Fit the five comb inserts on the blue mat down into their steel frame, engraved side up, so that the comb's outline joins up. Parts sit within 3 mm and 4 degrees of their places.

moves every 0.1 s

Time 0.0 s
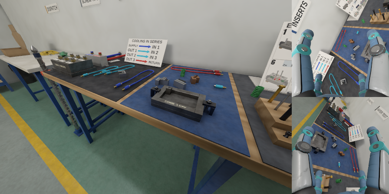C533 R593478289433532567572505570126t500427623i572500623m500572623r428500623e630526223 L493453322574546548553504415126t500573623i573500623m500427623r427500623e396471303 E510533

R500499499 L500499499
E491499
E467498
E434496
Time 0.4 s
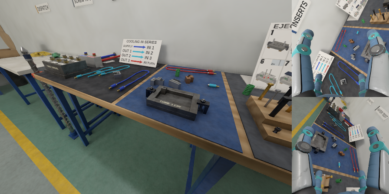C533 R588478295428532561566505575126t500427623i572500623m500572623r428500623e630526233 L486453321570546554559504419126t500573623i573500623m500427623r427500623e391471294 E506533

E402495
E380494
E370493
E375493
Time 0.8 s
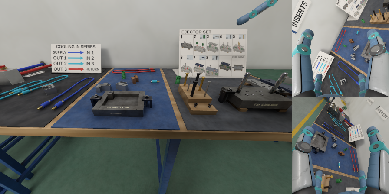C531 R545478328407532518521505598126t500427623i572500623m500572623r428500623e612527294 L444454301535546581591504458126t500573623i573500623m500427623r427500623e374471231 E476531

E395494
E427496
hold
hold
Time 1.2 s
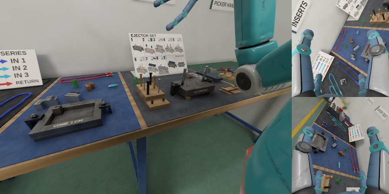C530 R513479337406532489490505599126t500427623i572500623m500572623r428500623e587527324 L425454279508546588599504488126t500573623i573500623m500427623r427500623e379472191 E459530

hold
hold
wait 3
E506500
E523500
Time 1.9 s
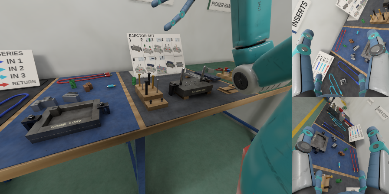C530 R514479337406532489490505599126t500427623i572500623m500572623r428500623e588527324 L425454279509546588599504488126t500573623i573500623m500427623r427500623e379472192 E459530

E549501
E579502
E607502
E631503
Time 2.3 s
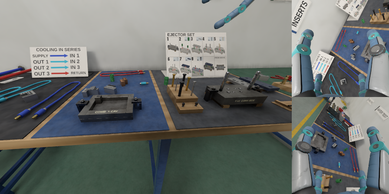C531 R550479327408532522525505597126t500427623i572500623m500572623r428500623e615527289 L447454303539546580589504455126t500573623i573500623m500427623r427500623e374472237 E479530

E650503
E661503
E665503
E661503
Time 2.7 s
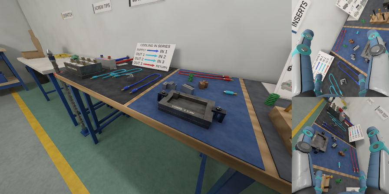C532 R601478274444532576582505558126t500427623i572500623m500572623r428500623e627527204 L507454322581546536539504408126t500573623i573500623m500427623r427500623e408471319 E519531

E650503
E632503
E608502
E579502
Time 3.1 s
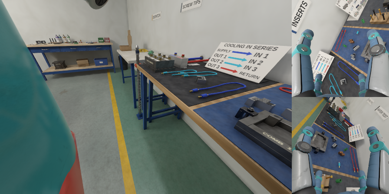C532 R609478215493532594600505505126t500427623i572500623m500572623r428500623e594527142 L556453306588546487484504401126t500573623i573500623m500427623r427500623e470471356 E551532

E547501
hold
hold
hold
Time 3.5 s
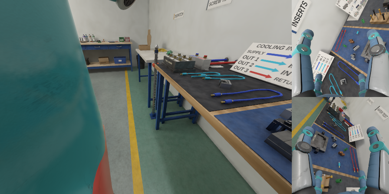C532 R607478203504532594600505494126t500427623i572500623m500572623r428500623e583527132 L564453299586546477472504404126t500573623i573500623m500427623r427500623e485471359 E558532

hold
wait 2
L496502506498499502500t500497500i496500500m500504500r504500500
L492506513497496505500t500488500i488500500m500512500r512500500
L486510522497491513500t500488500i488500500m500512500r512500500
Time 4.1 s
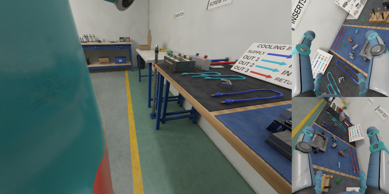C532 R607478203504532595600505494126t500427623i572500623m500572623r428500623e583527132 L563455301585548478474502404126t500570623i570500623m500430623r430500623e483472360 E558532

L483513529498485521500t500490500i489500500m500511500r511500500
L483512531501479527500t500494500i489500500m500511500r511500500
L482511531504475529500t500495500i489500500m500511500r511500500
L482512531504471526500t500495500i490500500m500510500r510500500e499466495
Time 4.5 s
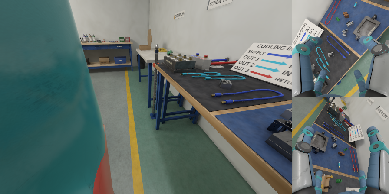C532 R607478203504532594600505494126t500427623i572500623m500572623r428500623e583527132 L555462316564577501505497400096t500556624i553500624m500447624r447500624e481461359 E558532

L481515533502468520500t500494500i496500500m500504500r504500500e487466496
L479520535497466509500t500493500i497500500m500503500r503500500e474483502
L477524537492466500500t500499500i493500499m500507499r507500499
L477526537490466496500t500488499i475500495m500525495r525500495
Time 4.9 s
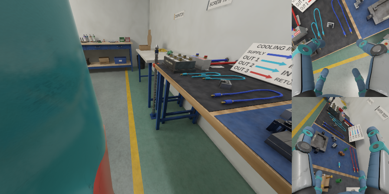C532 R607478203504532595600505494126t500427623i572500623m500572623r428500623e583527132 L545471332543588523553496415083t500550624i546500623m500454623r454500623e471454360 E558532

L478526537489465494500t500497500i501500500m500499500r499500500
L479526536490465492500i507500501m500493501r493500501
L478527536491465492500t500503500
L478529537492466493500
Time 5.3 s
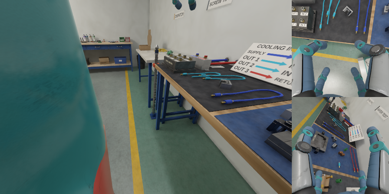C532 R607478203504532595600505494126t500427623i572500623m500572623r428500623e583527132 L537482347538587530584480450076t500546624i543500623m500457623r457500623e453458361 E558532

L478532538493467493500
L478536538494468493500
L478537537495471493500
L478536536496475493500
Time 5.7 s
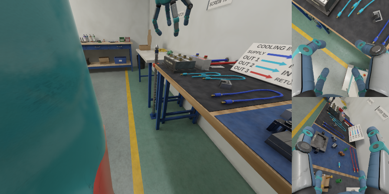C532 R607478203504532594600505494126t500427623i572500623m500572623r428500623e583527132 L526500366530587539594466503080t500547623i546500623m500454623r454500623e440460359 E558532

L480532533496480494500
L485523525497487495500
L490512516499493497500
L495504507
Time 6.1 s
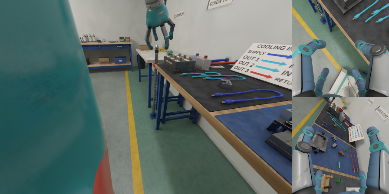C532 R607478203504532594600505494126t500427623i572500623m500572623r428500623e583527132 L519511377528587541588460525080t500547623i546500623m500454623r454500623e432460357 E558532

hold
L500499500500500500500
hold
hold
B498500495
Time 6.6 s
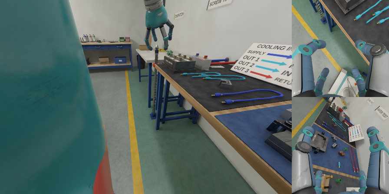C532 R607478203504532594600505494126t500427623i572500623m500572623r428500623e583527132 L519511378527587541588460525080t500547623i546500623m500454623r454500623e432460357 E558532

B494500485
B490500472
L498498498 B487500462
B484499452
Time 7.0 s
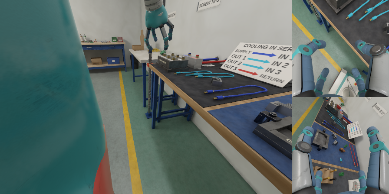C532 R607478203504532595600505494126t500427623i572500623m500572623r428500623e585527134 L519511378528587541588460525080t500547623i546500623m500454623r454500623e431460357 E558532

R500499499 L501499500 B480498443
L501499500 B477498431
L500498499 B475496421
R500499499 B473496411
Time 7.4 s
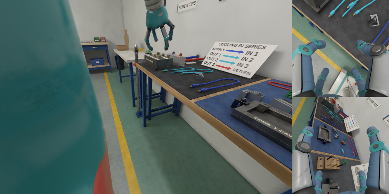C532 R607478203504532595600505494126t500427623i572500623m500572623r428500623e586527134 L520511378527587541588460525080t500547623i546500623m500454623r454500623e431460357 E558532

L501499500 B472496400
R500499499 B471495393
L500499500 B471494393
R500499500500501500500 B471493393
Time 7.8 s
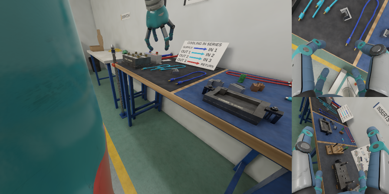C532 R607478202505532594600505493126t500427623i572500623m500572623r428500623e586527135 L520511378527587541588460525080t500547623i546500623m500454623r454500623e430460356 E558532

B473492396
B474490401
L500499500 B476489405
R500499501 B479488412
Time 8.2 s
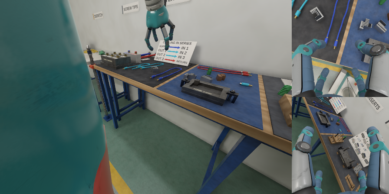C532 R607478202505532594600505493126t500427623i572500623m500572623r428500623e585527134 L520511378527587541588460525080t500547623i546500623m500454623r454500623e431460357 E558532

B483486421
B487485430
B491484439
R500499501500499500500 L499499500 B496484452
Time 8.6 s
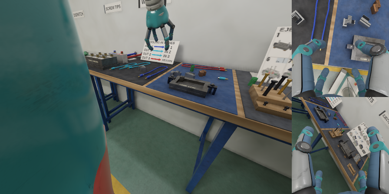C532 R607478203505532594600505493126t500427623i572500623m500572623r428500623e584527133 L520511378528587542588460525080t500547623i546500623m500454623r454500623e432460357 E558532

L499499500 B501483468
L500500501 B506482481
L499500501 B511482487
R501499501 B518482489
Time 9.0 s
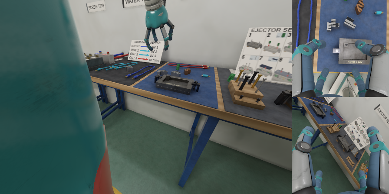C532 R607478203505532595600505493126t500427623i572500623m500572623r428500623e583527132 L519511378528587542588460525080t500547623i546500623m500454623r454500623e431460356 E558532

B524481491
B530482484
B535481476
B540481469
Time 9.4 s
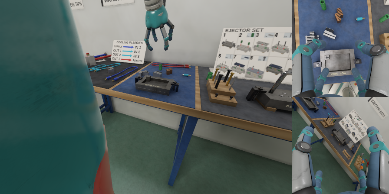C532 R607478203505532595600505493126t500427623i572500623m500572623r428500623e583527132 L519511378528587541588460525080t500547623i546500623m500454623r454500623e433460357 E558532

B545481461
L501499500 B549480454
B553479449
R500499499 L501499500 B556478445
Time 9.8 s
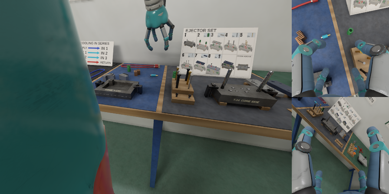C532 R607478203505532595600505493126t500427623i572500623m500572623r428500623e583527132 L519511378528587541588460525080t500547623i546500623m500454623r454500623e433460357 E558532

B558478442
B559477440
B560476440
B561474439
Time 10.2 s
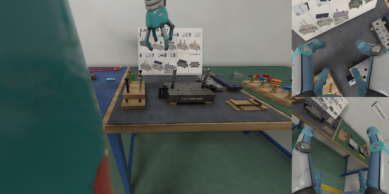C532 R607478203505532595600505493126t500427623i572500623m500572623r428500623e583527132 L519511378528587541588460525080t500547623i546500623m500454623r454500623e426460353 E558532

B561473438
B558472439
L499498499 B557471443
B554470448
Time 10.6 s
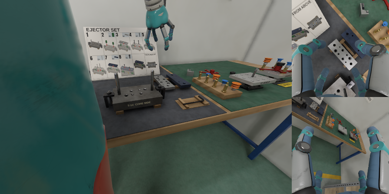C532 R607478203504532594600505494126t500427623i572500623m500572623r428500623e583527132 L520511378527587541588460525080t500547623i546500623m500454623r454500623e426460353 E558532

B550469451
B546467457
B542466464
B537465470
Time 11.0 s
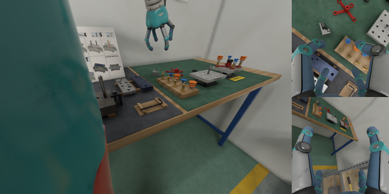C532 R607478203504532595600505494126t500427623i572500623m500572623r428500623e582527132 L519511378527587541588460525080t500547623i546500623m500454623r454500623e428460354 E558532

L499499499 B531464476
B526462484
B520461492
B513460500
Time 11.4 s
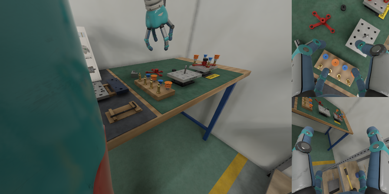C532 R607478203504532594600505494126t500427623i572500623m500572623r428500623e582527132 L519511378527587541588460525080t500547623i546500623m500454623r454500623e430460355 E558532

R498498499 L497498499 B507460508
hold
hold
L498498500
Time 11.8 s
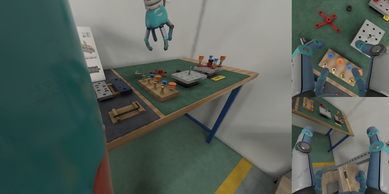C532 R607478203504532595600505494126t500427623i572500623m500572623r428500623e583527132 L519511378528587542588460525080t500547623i546500623m500454623r454500623e433460357 E558532

hold
L502499499
hold
hold
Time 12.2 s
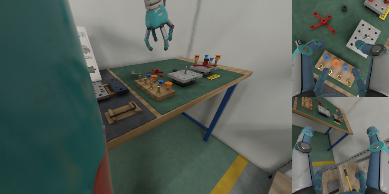C532 R607478203504532595600505494126t500427623i572500623m500572623r428500623e583527132 L519511378527587541588460525080t500547623i546500623m500454623r454500623e432460357 E558532

hold
hold
hold
L494500504499498499500 B500500500
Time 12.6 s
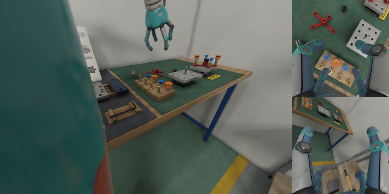C532 R607478203504532595600505494126t500427623i572500623m500572623r428500623e583527132 L519511378527587541588460526080t500547623i546500623m500454623r454500623e432460357 E558532

L487501509497495499500
L477502515492490500500
L469504523486484500500
L466505525482479502500
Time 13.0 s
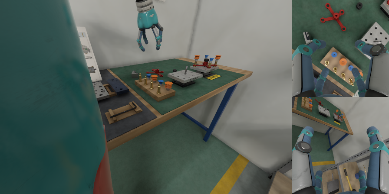C532 R607478203504532595600505494126t500427623i572500623m500572623r428500623e583527132 L508513386521592532581465548080t500547623i546500623m500454623r454500623e427456354 E558532

L466505526481475504500
L468507525481473506500
L469511524483472506500
L470519522487471504500
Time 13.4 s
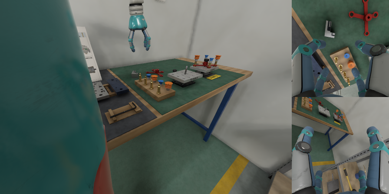C532 R607478203504532595600505494126t500427623i572500623m500572623r428500623e583527132 L493518396505599510554489583080t500547623i546500623m500454623r454500623e428458354 E558532

L472526520490469503500
L477535516493470502500
L483542512495473501500
L491542507497479501500
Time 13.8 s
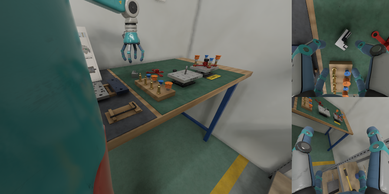C532 R607478203504532595600505494126t500427623i572500623m500572623r428500623e583527132 L484535402500600501515499599080t500547623i546500623m500454623r454500623e430464356 E558532

L496535502499486501500
L498523500500492500500
L499512500
hold
